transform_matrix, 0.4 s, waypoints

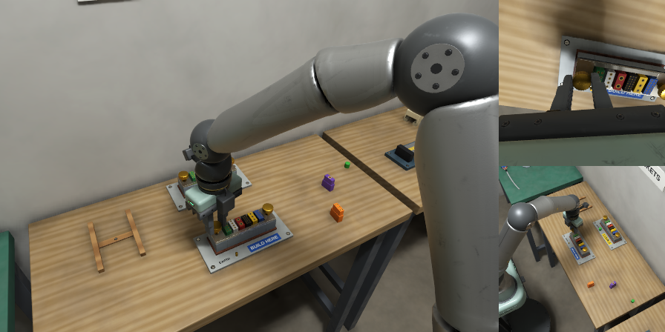R 515 124 82, 0 0 -100, 26 -97 0, 25. Camera 83 303 632, 66 -40 -64, -49 -87 3
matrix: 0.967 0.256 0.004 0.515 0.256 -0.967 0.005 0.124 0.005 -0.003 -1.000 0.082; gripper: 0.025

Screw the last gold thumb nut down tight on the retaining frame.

matrix: 0.966 0.257 0.005 0.515 0.257 -0.966 0.005 0.124 0.006 -0.003 -1.000 0.076; gripper: 0.000
